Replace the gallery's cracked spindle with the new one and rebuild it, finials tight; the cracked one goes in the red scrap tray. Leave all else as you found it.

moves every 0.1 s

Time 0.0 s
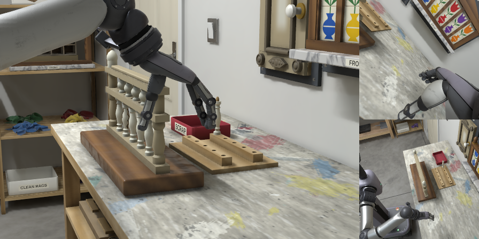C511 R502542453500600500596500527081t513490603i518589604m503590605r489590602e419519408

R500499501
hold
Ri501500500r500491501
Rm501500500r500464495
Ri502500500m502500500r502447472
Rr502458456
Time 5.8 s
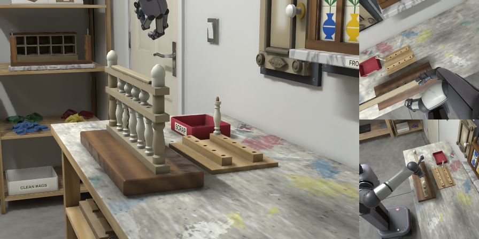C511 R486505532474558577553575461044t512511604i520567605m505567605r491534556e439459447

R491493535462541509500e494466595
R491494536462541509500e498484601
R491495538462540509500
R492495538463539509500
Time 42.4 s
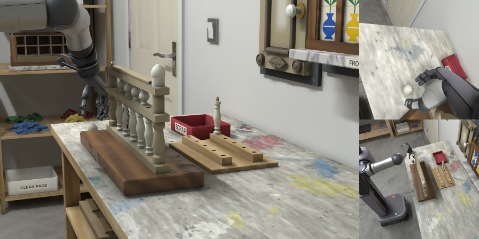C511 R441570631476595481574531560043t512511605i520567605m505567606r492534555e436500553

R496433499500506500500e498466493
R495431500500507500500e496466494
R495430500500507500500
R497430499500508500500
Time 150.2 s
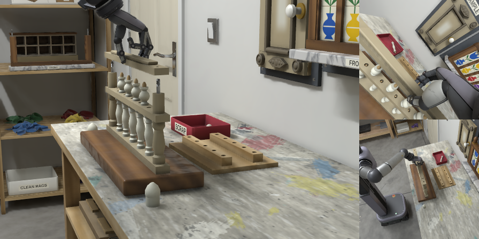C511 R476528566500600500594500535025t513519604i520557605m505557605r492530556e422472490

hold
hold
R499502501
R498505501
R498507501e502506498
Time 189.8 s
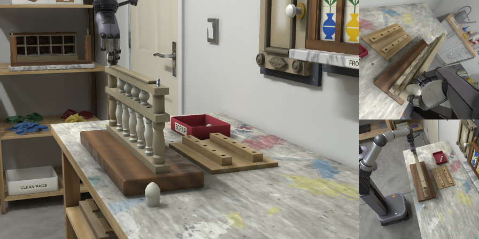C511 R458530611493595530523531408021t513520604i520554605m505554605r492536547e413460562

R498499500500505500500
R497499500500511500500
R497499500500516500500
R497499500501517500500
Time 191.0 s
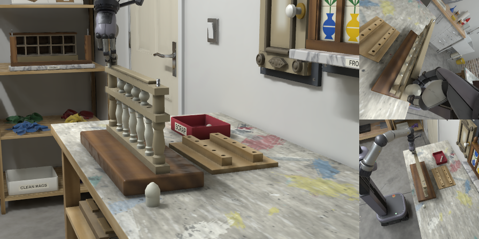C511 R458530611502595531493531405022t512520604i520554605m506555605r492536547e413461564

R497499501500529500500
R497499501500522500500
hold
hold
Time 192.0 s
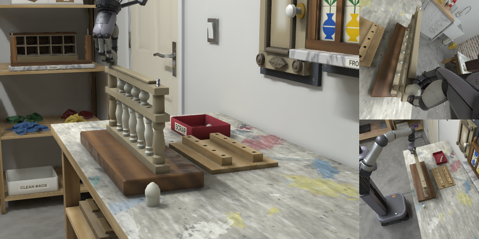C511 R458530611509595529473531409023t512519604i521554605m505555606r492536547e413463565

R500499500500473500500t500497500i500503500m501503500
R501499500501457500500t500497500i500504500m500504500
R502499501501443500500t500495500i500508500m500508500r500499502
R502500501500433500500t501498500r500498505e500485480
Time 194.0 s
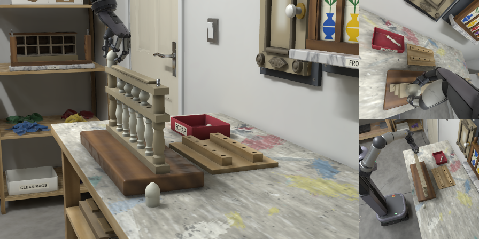C511 R459530611472595515584531456025t512518605i520556606m506556606r492534555e415456552

R499499500500513500500t502516496i499493498m499493497r500500498
R498499500500523500500t503526491i498489496m499490495
R498499499500532499500t503527491i498488496m500489495r500500497
R498499499500534499500t503527490i498487495m500487494
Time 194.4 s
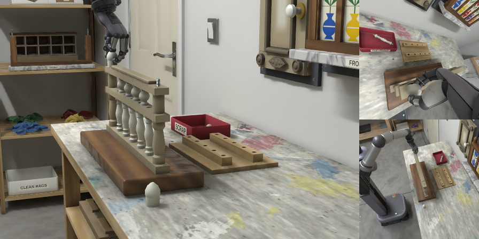C511 R459530611477595521571531437021t512521604i520555605m505556605r492534553e414456555

R498499499500532500500i498487496r500500498e498505512
R498499499500530500500r500500498
R498499499500528500500r500500498
R498499499500521500500
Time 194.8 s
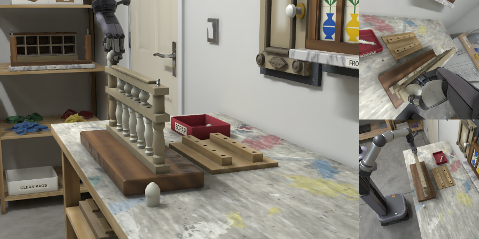C511 R458530611485595527546531417021t511521604i520555605m506556605r492534550e413458559

Rt505526490m499486494r500501498
hold
hold
Rr500501498
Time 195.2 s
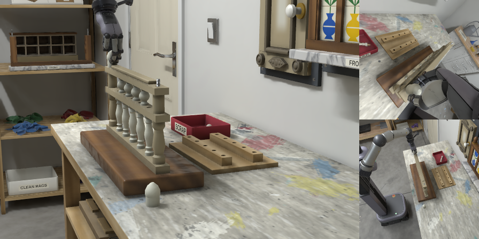C511 R458530611487595528540531414021t512521604i520555605m505556605r492535549e413458560

hold
R499499500500502500500
R499499500500512500500
R498499500500523500500
R498499499500532500500
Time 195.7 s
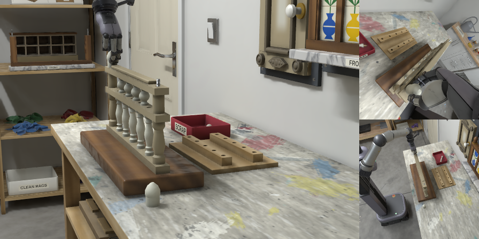C511 R458530611490595529532531410021t512521604i520555605m505556605r492536547e412459561

R498499499500534500500
R498499500500526500500e503506504
hold
hold
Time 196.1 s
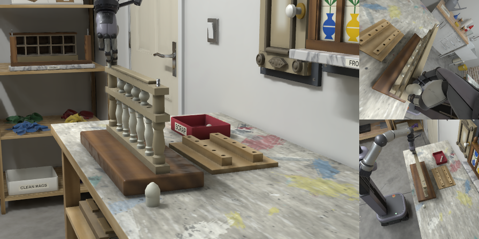C511 R458530611499595530504530405021t512522604i520555605m505556605r492536547e413461564

R499499500501502500500
hold
hold
R499499500500510500500
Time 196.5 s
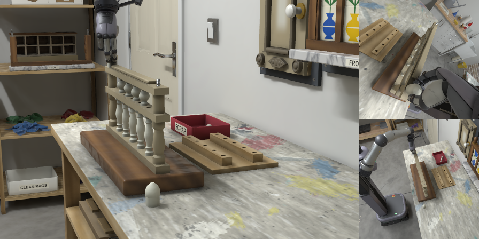C511 R458530611500595531502531405021t512522604i520555605m505556605r492536547e413461563

R498499500500520500500
R498499500500528500500
R498499500501529500500
R498499500501522500500
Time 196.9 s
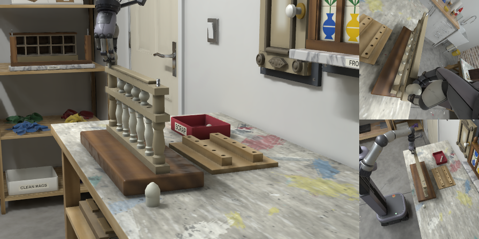C511 R458530611507595530479531407021t512522604i520555605m505556605r492536547e413463565

hold
R499499500500505500500
hold
hold
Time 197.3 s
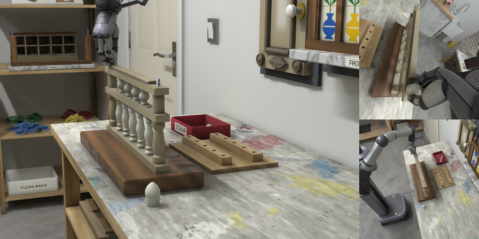C511 R458530611510595529469531410021t512522604i520555605m505556605r492536547e414464566

hold
R499499500500498500500t503520494i498489497m500489496
R500499500501494500500t501507499i499496499m500496499
R500499500501485500500t500499500i500501500m500501500
R501499500501473500500t500498500i500502500m500502500
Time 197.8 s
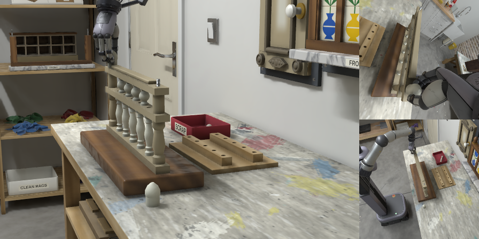C511 R458530611508595530474531408023t513520604i520556606m505556605r492536547e414463565

R502499500500456499500t500497500i500503500m500504500e498490490
R502499500500440499500t500496500i500504500m500504500
R502499500500430500500t500495500i500506500m500506500r500499504
R502499501500425500500t500497500e502485475
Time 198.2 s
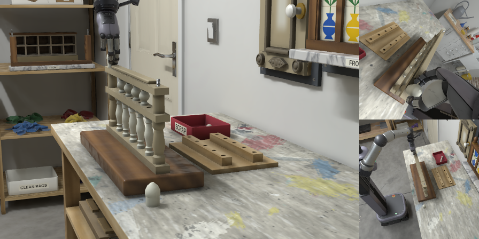C511 R459530611494595531517531407031t513517604i520560606m505560606r492536547e413460561

R502499502500424500500m500502500r500499505
R501499503500423500500r500499505
R501499503500423500500e515495466
R500499503500423500500
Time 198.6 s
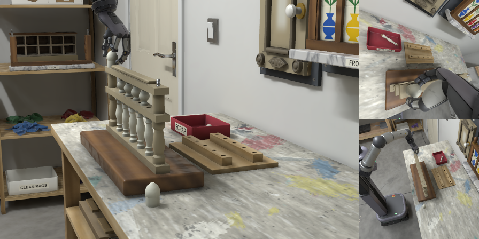C511 R459530612471595514585532459036t513515604i520564606m505564606r492534554e415456552

R499499504500423499500r500500501
R499500503500427499500e525512465
R499499502500446499500
hold
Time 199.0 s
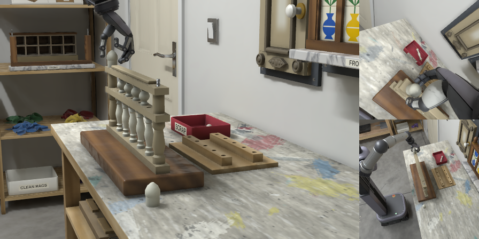C511 R459530612470595490590531531037t513514604i520564606m505564606r492534555e423459542

R499499501500487500500
hold
hold
hold
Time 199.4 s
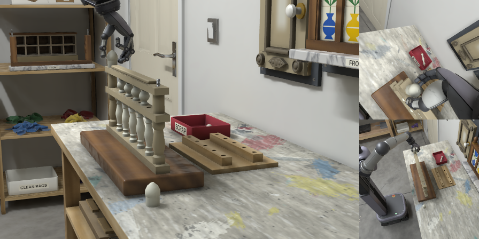C511 R459530612472595486586531541037t513514604i520564606m505564606r492534555e424460540

Rt500504500i500495500m500495500
R499499501500501500500t500505500i500494500m500494500
R498499501500502500500t500505500i500494500m500494500
R498499501500503500500t500504500i500493500m500494500
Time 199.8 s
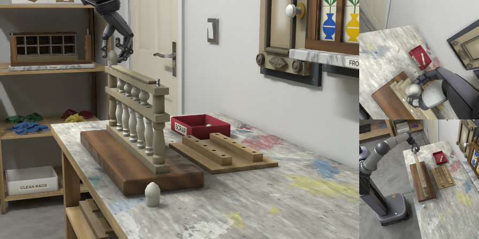C511 R459530612472595487586531540026t513519604i520557606m505558606r492534555e424460541

R499499500500504500500t500504500i500493500m500494500
R499500500500505500500t500501500i500498499m500498499
R499500500500508500500t501510498i499495498m500495497r500500499
R498499499500512499500t502521494i498491497m500491496r500500498
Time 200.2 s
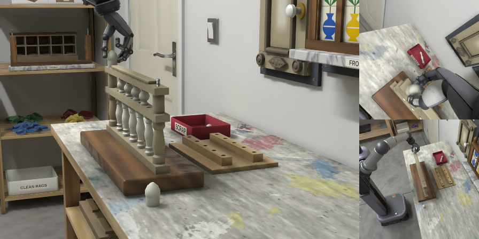C511 R459530612471595489588531535023t512520605i520555605m505556605r492534555e423459541

R499499499500522499500t503527490i498487495m499487494r500500497
R499499498500531499500
R499499498500534500500t504526490i498486495m499486494r500500498
R499498498500533500500r500500498e490496514
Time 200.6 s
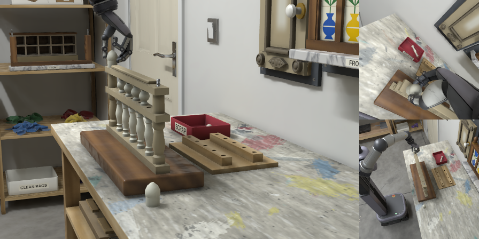C511 R459531612469595498595531506021t512522604i520554605m505556605r492534552e420457545

R499498498500533500500r500500498
R499499498500532500500
R499499499500525500500r500500498
hold
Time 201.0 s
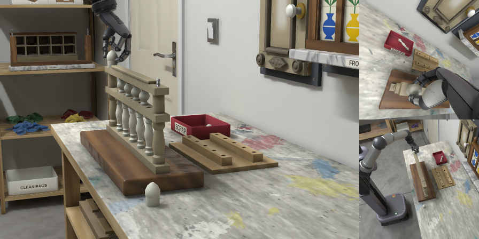C511 R459530612470595508592531476021t512522604i520554605m505556605r492534549e417456549

hold
Rr500501499
hold
hold
R498499499500511500500
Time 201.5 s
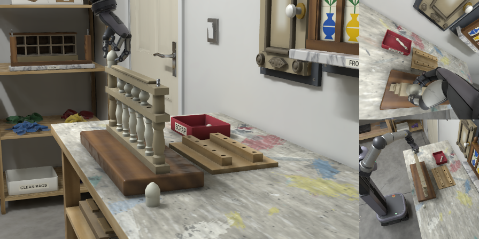C511 R459531612471595509591531473021t512522604i520554605m505556605r492535548e416456550

R498499499500521500500r500501499
R498499498500530500500
R498498498500532500500e496502513
R498498499500524500500
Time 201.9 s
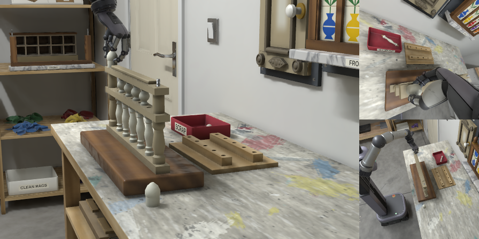C511 R459530612475595517579530447021t511522604i521554605m505556605r492536547e414456554

hold
hold
hold
R498499499500501501500t507526491
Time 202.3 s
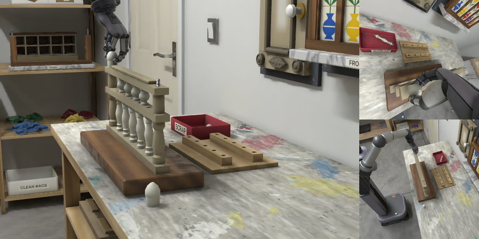C511 R459530612476595519575530441021t510522604i521554605m505556605r492536547e414456555

hold
hold
R498499499500511500500
R497499499500522500500
